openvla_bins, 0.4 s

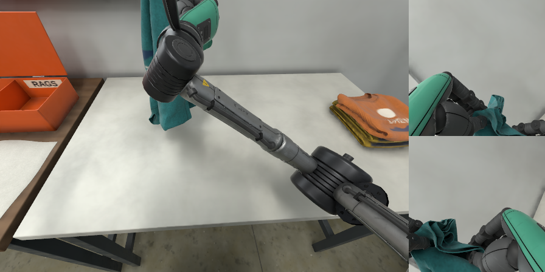R -47 -263 341, -49 -68 54, 87 -39 30, 0, tips 16 38 125, 21 52 126, 4 50 126, -13 47 121, -27 49 110. L -73 -316 278, 15 14 98, -26 96 -10, 0, tips 15 -38 125, 24 -51 126, 3 -52 125, -12 -47 122, -28 -49 109. Base. Head -4 36. Camera 423, 1 -67 -74

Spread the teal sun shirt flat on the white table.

169 109 117 132 132 132 0 128 128 128 128 128 128 128 128 128 128 128 128 128 128 128 168 110 116 133 132 132 0 128 128 128 128 128 128 128 128 128 128 128 128 128 128 128 128 128 128 128 128
